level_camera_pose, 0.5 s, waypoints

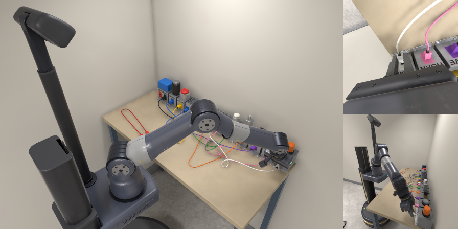R 470 887 774, 31 91 29, -69 1 72, 17. Base. Camera 939, -2 60 80, 100 3 0
R617722444531591529431501572017 B500500500

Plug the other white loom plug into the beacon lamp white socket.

R620722446531591529431501572000
